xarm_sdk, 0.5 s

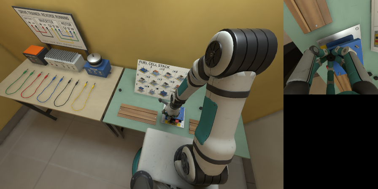R 366 82 91, 0 0 -100, 26 -96 0, 20, tips 0 -18 145, 17 -6 145, 11 15 145, -11 14 145, -16 -6 145. Base. Camera 7 205 909, 50 13 -86, 25 -97 0
arm.set_servo_cartesian([365.8, 82.4, 91.1, -180.0, -0.1, 15.2])
arm.set_gripper_position(108)
arm.move_thumb(0.0, -18.5, 145.2)
arm.move_index(17.1, -5.7, 145.2)
arm.move_middle(10.6, 14.7, 145.4)
arm.move_ring(-11.0, 13.6, 145.4)
arm.move_little(-16.1, -6.4, 145.4)
base.move(0.0, 0.0, 0.0)

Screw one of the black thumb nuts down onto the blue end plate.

arm.set_servo_cartesian([366.1, 81.2, 89.5, -180.0, -0.1, -45.8])
arm.set_gripper_position(28)
arm.move_thumb(0.0, -1.0, 135.0)
arm.move_index(-2.9, 1.3, 132.2)
arm.move_middle(1.6, -5.4, 133.4)
arm.move_ring(-2.0, -2.4, 135.4)
arm.move_little(-0.1, 1.6, 135.4)
base.move(0.0, -0.1, 0.0)
